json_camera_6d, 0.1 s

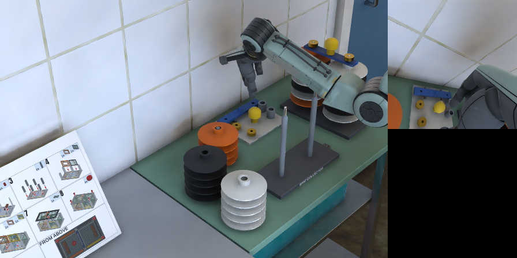R 162 -124 1860, 16 79 59, -16 -57 80, 25, tips 20 25 148, 20 86 150, 8 53 89, -14 49 80. Base. Camera 1213, -3 -81 -59
{"arm": {"position": [0.162, -0.124, 1.860], "rotation": [-0.973, 0.227, -0.035, -0.162, -0.571, 0.805], "gripper": 0.025, "thumb": [0.020, 0.025, 0.148], "index": [0.020, 0.086, 0.150], "middle": [0.008, 0.053, 0.089], "ring": [-0.014, 0.049, 0.080]}, "base": [0.000, 0.000, 0.000]}

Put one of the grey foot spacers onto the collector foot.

{"arm": {"position": [0.188, -0.124, 1.906], "rotation": [-0.982, 0.176, 0.062, -0.054, -0.586, 0.808], "gripper": 0.025, "thumb": [0.020, 0.026, 0.148], "index": [0.020, 0.086, 0.150], "middle": [0.008, 0.053, 0.090], "ring": [-0.014, 0.049, 0.079]}, "base": [0.000, 0.000, 0.000]}
